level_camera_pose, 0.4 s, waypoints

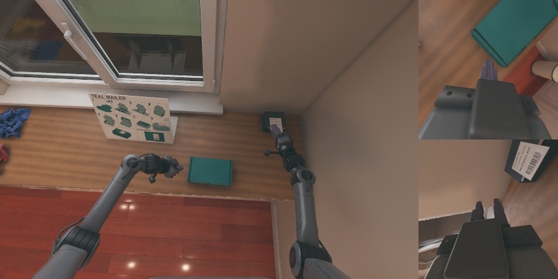R 330 796 366, -16 34 93, 29 91 -29, 26. L -151 889 185, 42 90 11, 49 -13 -86, 0. Base. Head 0 69. Camera 1746, 0 93 36, 100 0 0
R583699342484534593529591471026 L462722296542590511549487414000 B500500500 E500500

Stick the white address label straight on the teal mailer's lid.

R599699338503521598500598479026 L462722296542590511549487414001 E501500
